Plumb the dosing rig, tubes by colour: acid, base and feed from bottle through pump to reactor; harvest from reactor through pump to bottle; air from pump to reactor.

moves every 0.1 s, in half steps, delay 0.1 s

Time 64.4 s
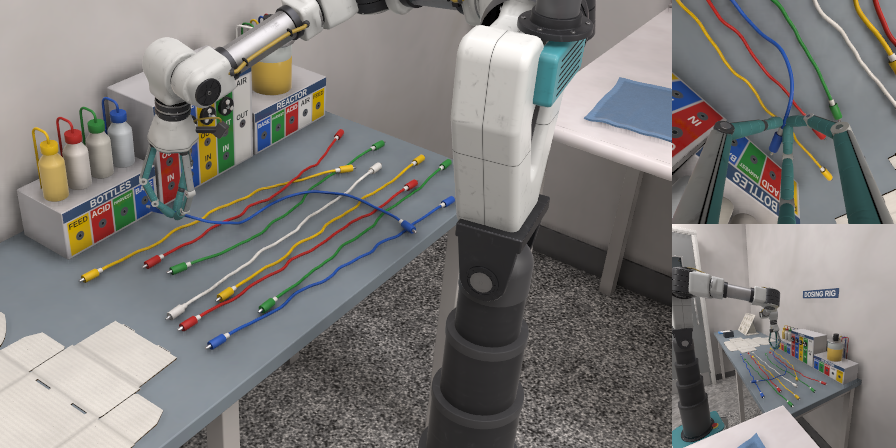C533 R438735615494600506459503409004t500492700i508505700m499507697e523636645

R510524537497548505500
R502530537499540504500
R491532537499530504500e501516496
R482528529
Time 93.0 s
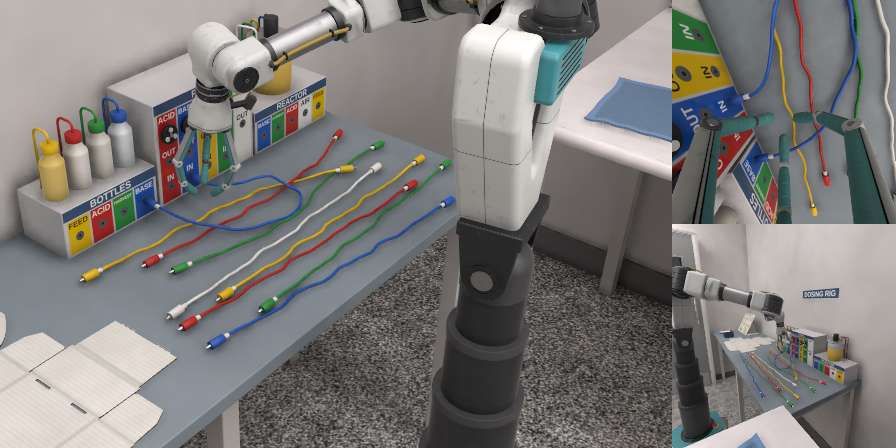C533 R448735634488599508516510402028t500479699i518510699m482510700e541642655

R495498459499452490500
R495500459499452490500
R495500458499452490500
R495500459499452490500
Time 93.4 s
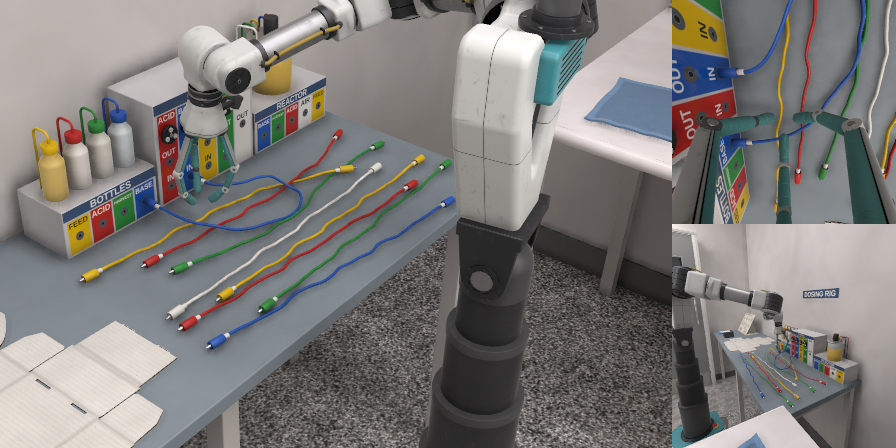C533 R447735627493600505546508411028t500479699i518510699m482510700e536641653

R495500459497452490500
R496502461498452492500
R495506459496452493500
R496508461496454493500
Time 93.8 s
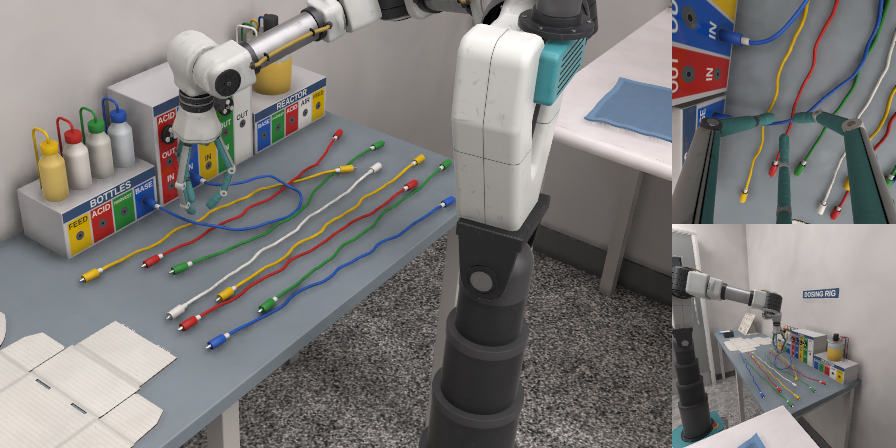C533 R446736620497600502569503427028t500479699i518510699m482510700e532640650

R496508470496462495500
R498506475499472496500
R499504485499484498500
hold
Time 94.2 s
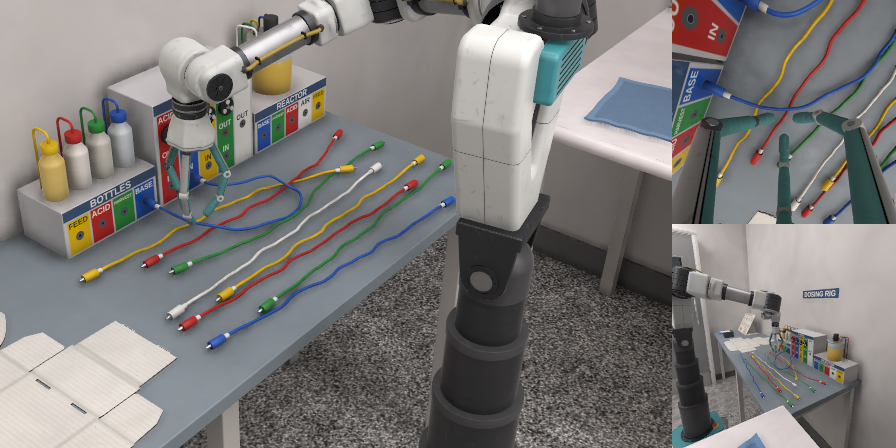C533 R446737616499600500580500440028t500479699i518510699m482510700e529641648

hold
hold
hold
R490506482
R476514464e469506475
